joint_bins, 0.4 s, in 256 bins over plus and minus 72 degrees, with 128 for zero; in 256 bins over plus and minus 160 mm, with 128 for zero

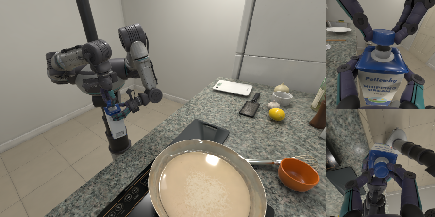R joints 115 -23 90 36 -65 -105 -156, 325 105 202, -6 -1 -100, -79 -61 5, 18, tips 0 -15 95, 8 15 96, -8 15 97. L joints 139 3 -18 128 98 -89 -75, 322 101 153, 39 -91 -16, -92 -40 4, 48, tips 0 31 96, 8 -28 96, -8 -28 96. Torso joints 353. Camera 824 246 463, -85 7 -53, 12 99 -5

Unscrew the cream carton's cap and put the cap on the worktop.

130 126 128 122 129 125 125 10 128 128 128 128 128 128 128 128 128 128 128 128 128 128 128 128 102 128 128 128 128 128 128 128 128 128 128
